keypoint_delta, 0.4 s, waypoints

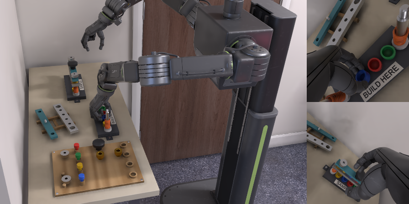R -218 642 1429, 0 100 0, -96 0 -27, 40, tips 13 13 104, 20 66 105, 5 66 105, -9 34 55, -18 32 50. L -156 827 1201, 35 93 9, 92 -36 15, 20, tips 13 -22 104, 20 -54 105, 5 -55 105, -8 -34 55, -18 -32 50. Base. Camera 856, 2 53 85, 100 -4 0

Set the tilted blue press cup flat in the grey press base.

R499500500506500500497500498t500500500i500500500m500500500r500500499l501500500 L501496500482508498512496503t502485496i499508498m499507498r500500496l501500498 B500500500
